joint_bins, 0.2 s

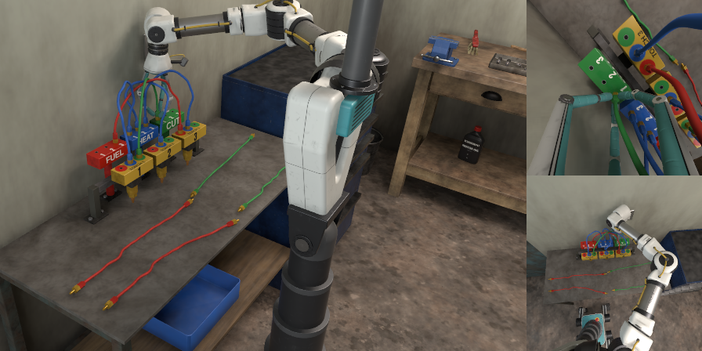R joints 94 41 -103 77 93 -79 -74, 694 -310 194, 4 0 -100, -34 94 -1, 13, tips 0 -11 197, 12 8 198, -12 8 198. Torso joints 439. Base. Camera -290 876 929, 38 -76 -53, -87 -49 8

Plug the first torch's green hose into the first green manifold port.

134 131 131 132 130 120 129 38 128 120 128 134 131 128 122 131 129 128 128 128 128
